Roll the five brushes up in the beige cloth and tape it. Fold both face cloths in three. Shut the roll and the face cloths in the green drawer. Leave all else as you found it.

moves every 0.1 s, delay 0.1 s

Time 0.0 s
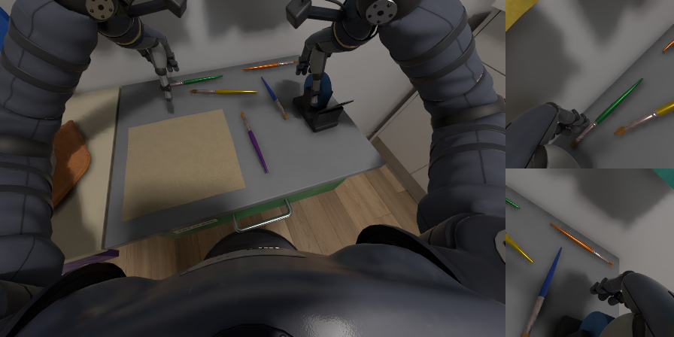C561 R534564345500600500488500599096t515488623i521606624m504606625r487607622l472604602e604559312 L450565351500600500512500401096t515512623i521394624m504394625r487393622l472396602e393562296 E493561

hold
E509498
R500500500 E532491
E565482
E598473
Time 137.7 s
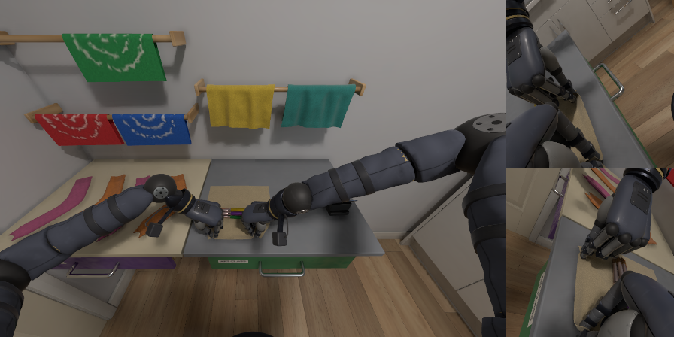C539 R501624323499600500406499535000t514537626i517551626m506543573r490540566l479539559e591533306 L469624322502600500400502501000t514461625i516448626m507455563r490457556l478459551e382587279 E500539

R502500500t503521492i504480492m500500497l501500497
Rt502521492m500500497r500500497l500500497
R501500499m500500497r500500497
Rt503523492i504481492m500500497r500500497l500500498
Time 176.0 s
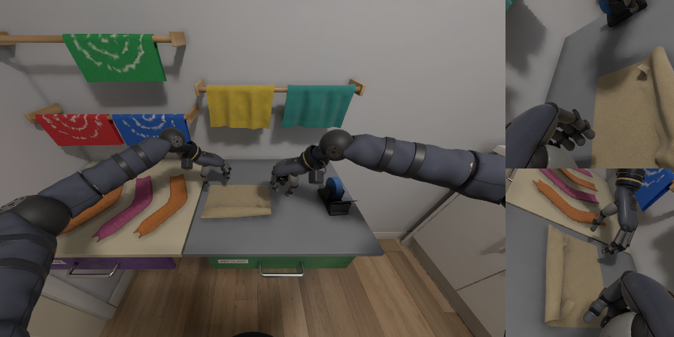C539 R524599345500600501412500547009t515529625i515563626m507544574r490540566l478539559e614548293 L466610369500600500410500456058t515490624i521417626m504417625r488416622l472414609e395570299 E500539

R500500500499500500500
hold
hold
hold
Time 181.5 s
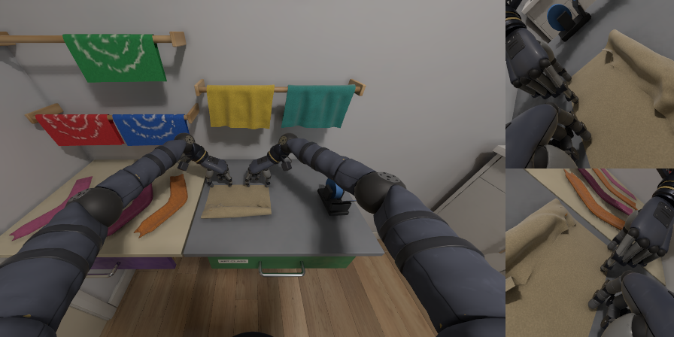C539 R506625378498600500400498501040t515509625i515584626m507544574r490540566l478539559e571569314 L467625379502600500400502501039t515491624i515416626m506457575r490460566l478461560e414575309 E500539

Lt500488500i500512500
Rt500510500i500488500 Lt500489500i500512500
Rt500510500i500487500 Lt500490500i500513500
Rt500510500i499494500 Lt500491500i500506500
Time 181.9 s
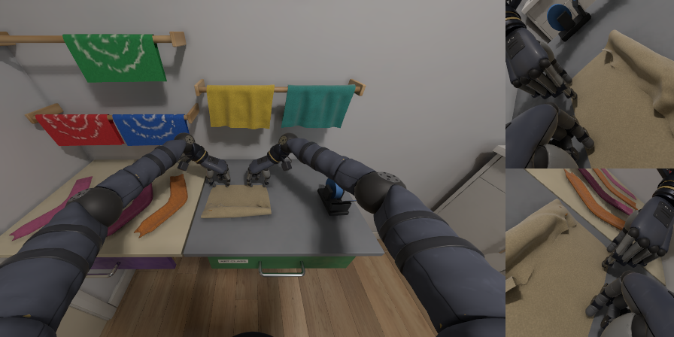C539 R506624378498600500400498501021t515520625i515569626m507544574r490540566l478539559e571569315 L467624379502600500400502501019t515478625i515432626m506457575r490460566l478461560e414575309 E500539

Rt501511499i500493499 Li500504500
Rt501506498i501492498 Lt501493498i501510497m500500499l501500499
Rt501511497i502485496m500500497r500500498l501500498 Lt500498500i500503500l501500500
Rt500499500i500501500m500500501r499500500l501500500 Lt500497499i500504499
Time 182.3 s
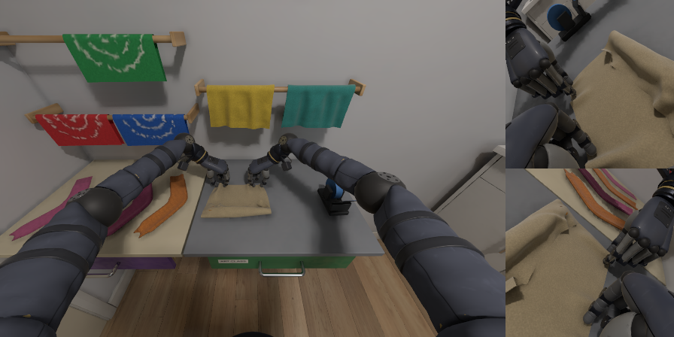C539 R506625378498600500400498501004t515531623i516557624m507544573r490540565l479539559e571569314 L467625379502600500400502501006t515470624i516441624m506457574r490460566l479461559e414575309 E500539

Rt500506499i500497499m500500499r500500499l500500499 L500501500t501490497i502508497m500500498r500499498l500499498
R500500500t500497501i499507502m500500502r500500501l500500501 Lt502482494i503518493m500500497r500500497l500500497
Rt500501500i500499500 Lt501486496i502513495m500500497r500500497l501500497
Rt500507498i501493498m500500498r500501498l500500499 Lt501493498i501506498m500500497r500500497l501500497
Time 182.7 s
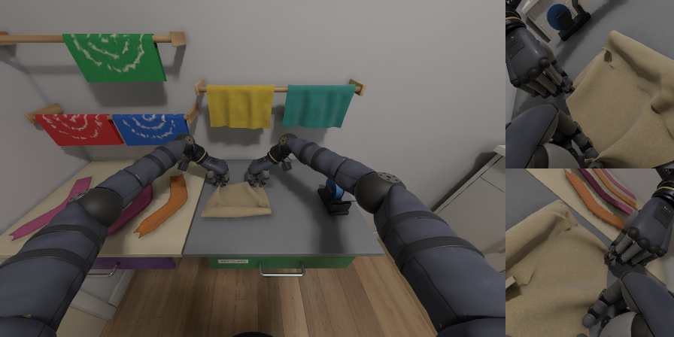C539 R506625378498600500400498501003t516533623i516559624m507544574r490540566l479539559e571569314 L467625378502600500400502501000t516462622i517448622m506457571r490460563l479461557e414575309 E500539

Rt499497501i499503501m499500500r500500501l500500501 Lt501495499i501504499m500500497r500500497
R499500500r500500501 L501499500t500498500i500502500m500500497r500500497l500500498
Rm500500502 Lt500500501i500500501m500500497r500499497l500500498
L501500500t500501501i500499501m500500497l500499498
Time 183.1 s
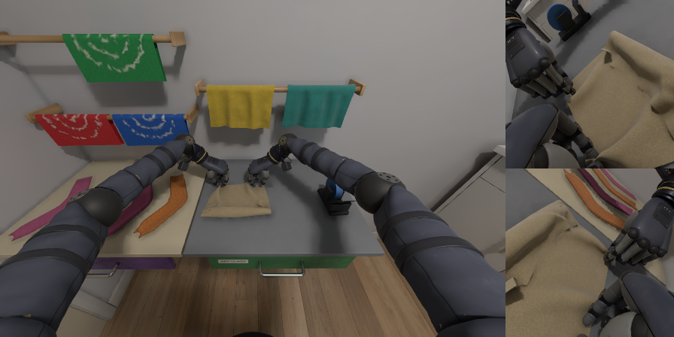C539 R505625378498600500400498501005t515533624i516561625m506544574r490540566l478539560e571569314 L467625378502600500400502501000t515462622i517447623m506456568r490460560l479461554e414575309 E500539

Lt500502501i500498501m500499498
R499501500t501498501i500501500 L501500500m500499500r500499500l500499500
Lt500502501i499498501m500500502r500499502l500500502
Lt500502501m500501503r500500503l500501503
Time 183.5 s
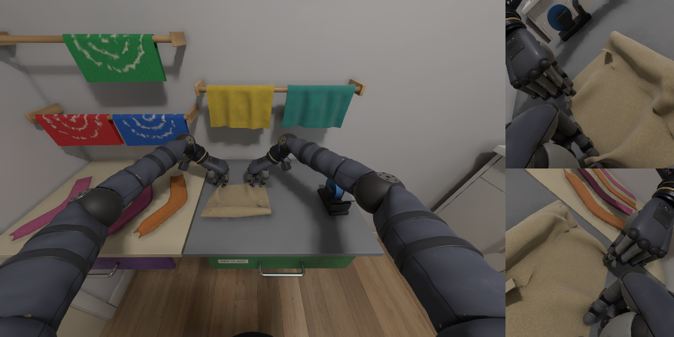C539 R505625378498600500400498501007t515531624i515562625m506544575r490540566l478539560e570569314 L468625379502600500400502501000t515464623i517445624m506456567r490459559l478459554e414575309 E500539

Lm500501504r500501503
R499501499 L501501500r500501503l501501502
Lm500500503l501500502
R499501500 L501501500r500500502
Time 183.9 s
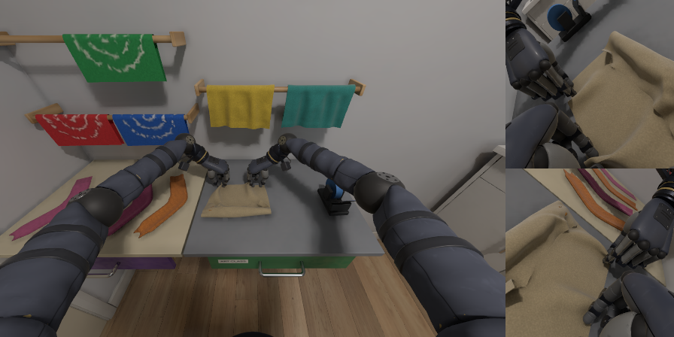C539 R505625378498600500400498501008t515530625i515562625m506544575r490540566l478539560e570569314 L468625379502600500400502501000t515465624i516445625m507457571r490460563l479461557e414575309 E500539

hold
L501501501t500501500m500500501l500500501
R499501500 Lt500504500i499493500m500500502r500500502l500500502
Lt500505500m500500502
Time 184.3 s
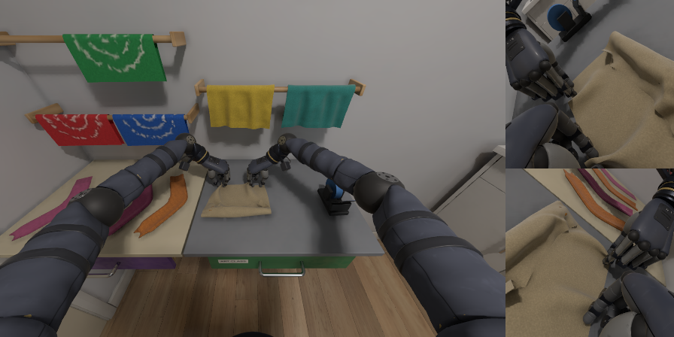C539 R505625378498600500400498501008t515530625i515562625m506544575r490540566l478539560e570569315 L468625379502600500400502501001t515466624i516443625m507457573r490460565l479461558e415575309 E500539

hold
Lt500504501
Rt501501500
hold
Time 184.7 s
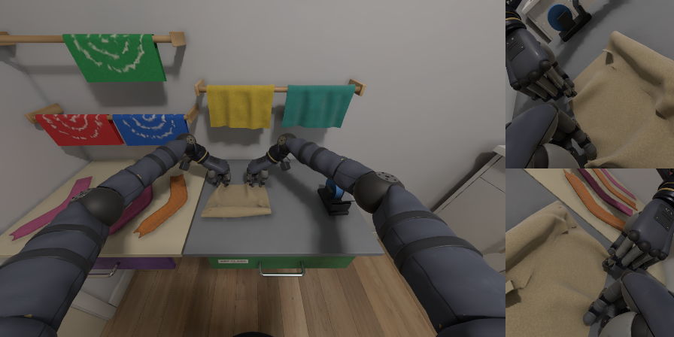C539 R505625378498600500400498501008t515530625i515562625m506544575r490540566l478539560e570569315 L468625379502600500400502501006t515469624i515438625m507457574r490460566l479460559e415575310 E500539

L500500500
Lt499503501
Rt500501500 L500500500
Lt500501501
L500500500
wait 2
Lt500499499
Rt500501499
Lt500499499
hold
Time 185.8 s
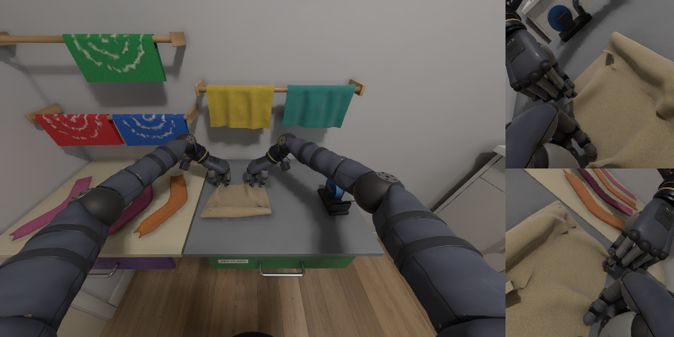C539 R505625378498600500400498501006t515532624i515562625m506544575r490540566l478539560e570569314 L468624379502600500400502501007t515470624i515438625m507457574r490460566l479460559e415575309 E500539

hold
Rt500499500
hold
hold
Rt499499501
hold
hold
hold
hold
hold
hold
hold
hold
Rt500498500
hold
hold
R500501500t499498501
hold
hold
hold
hold
hold
hold
Rt500498500
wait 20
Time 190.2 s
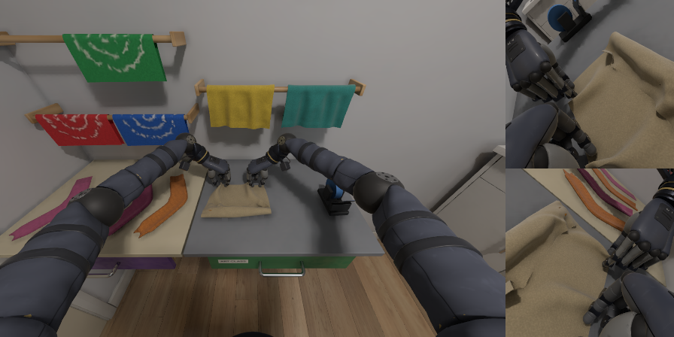C539 R504625378498600500400498501007t515531624i515562625m506544575r490540566l478539560e570569314 L468624379502600500400502501007t515470624i515438625m507457574r490460566l479460559e415575309 E500539

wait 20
Rt499499500
hold
hold
hold
R500499500t500497500i500502500 Lt500502500i500496500
R500496500t500487500i500511500 Lt500504500i500495500
R500492500t500479499i500518500 L500499500
R499490500t500485500e502493500
R499491500t500494500e501491501
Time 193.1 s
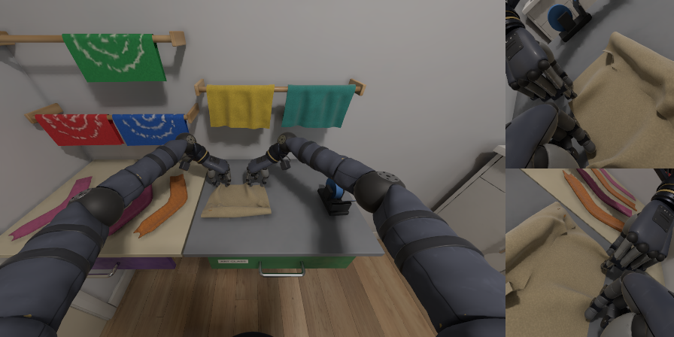C539 R504623378498600500400498501029t515516624i515576626m506544575r490540566l478539560e570567314 L468624378502600500400502501013t515473624i515433625m507457574r490460566l479460559e415575309 E500539

R500493500e501496500 L500499500
Re501498500
hold
hold
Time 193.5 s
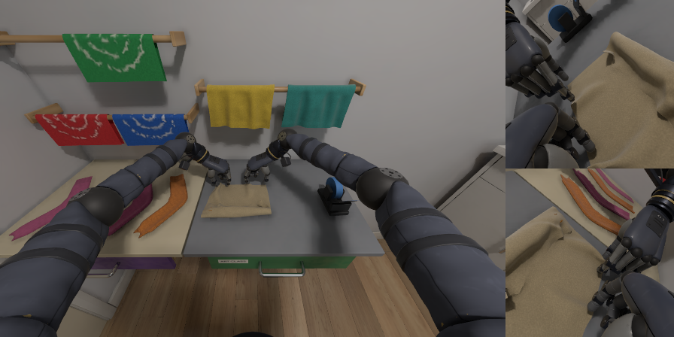C539 R504620378498600500400498501034t515513624i515580625m506544575r490540566l478539560e571566315 L468624379502600500400502501013t515473624i515433625m507457574r490460566l479460559e415575309 E500539

hold
R498500500 Lt500496500i499502500
R495500500 Lt500495500i499503500
R492500499 Lt500495500i500503500
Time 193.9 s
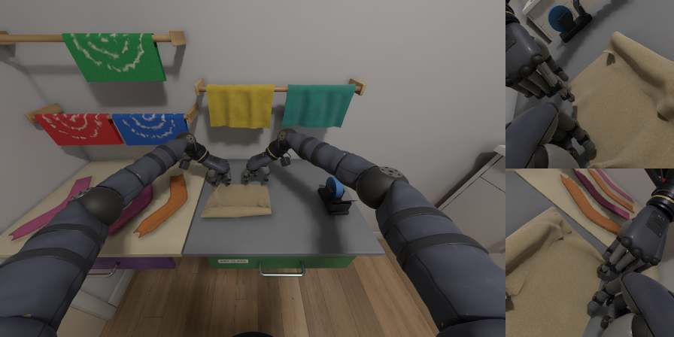C539 R503620378498600500400498501034t515513624i515580625m506544575r490540566l478539560e570566315 L468624379502600500400502501010t515470624i515434625m507457574r490460566l479460559e415575309 E500539

R491500499 Lt500496500i500504500
R491500500 Lt500496500
R491500500 Lt500496500i500504500
R493501500 Lt500496500i500504500
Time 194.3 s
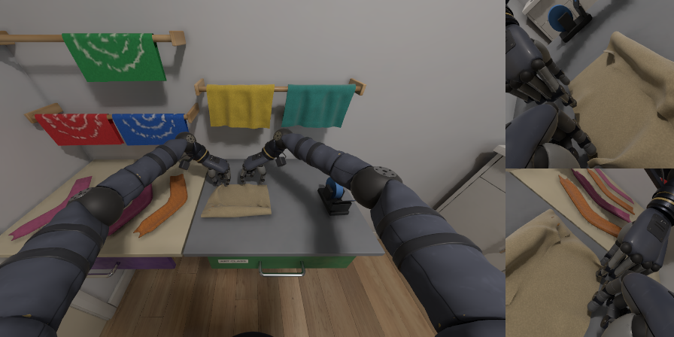C539 R500620378498600500400498501034t515513624i515580625m506544575r490540566l478539560e567566315 L468624379502600500400502501003t515465624i515438625m507457574r490460566l479460559e415575309 E500539

R494503500 Lt500496500i500504500
R497505500 Lt500496500i500504500
R499506500 Lt500496500i501504500
R500506500 Lt500496500i501504500
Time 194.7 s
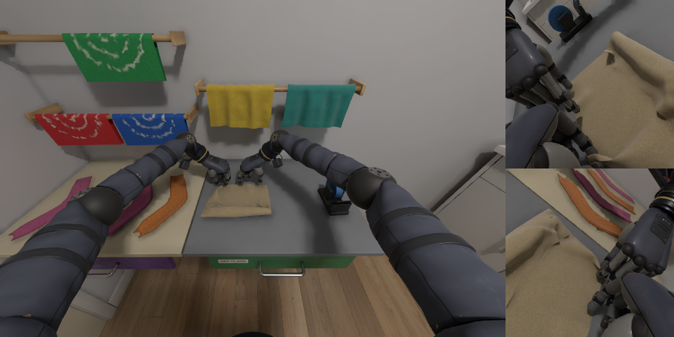C539 R498622378498600500400498501034t515513624i515580625m506544575r490540566l478539560e565567315 L468624379502600500400502501000t515461624i516443625m507457574r490460566l479460559e415575309 E500539

R500504500 Lt500496500i501504500
R500502500 Lt500495500i500505500
Lt500494499i500506499
Lt500493499i501508498
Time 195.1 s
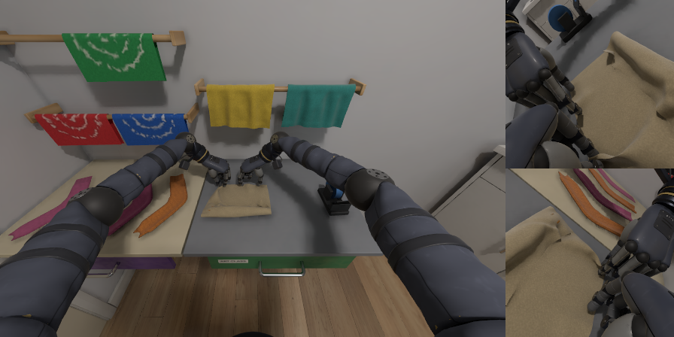C539 R498623378498600500400498501034t515513624i515580625m506544575r490540566l478539560e565567315 L468624379502600500400502501000t515460626i516445627m507457574r490460566l479460559e415575309 E500539

Lt500494498i501507498
Lt501488496i502513496m500500499r500500499l500500499
Lt502482493i504520493m500500497r500500497l500500497
Lt502479491i504522491
Lm500500497r500500497l501500497
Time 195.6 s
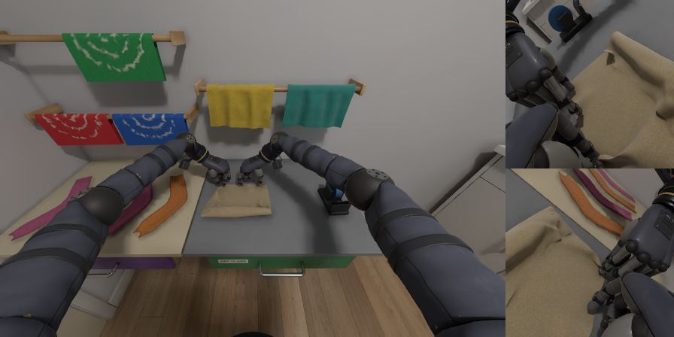C539 R498623378498600500400498501034t515513624i515580625m506544575r490540566l478539560e565567315 L468624379502600500400502501000t515461626i516447626m507457572r490460564l479460558e415575309 E500539

Lm500500497r500500497l501499498
Lm500500497l501499498
Lt502478492m500500497r500500497l500500498
Lm500500497l500500498
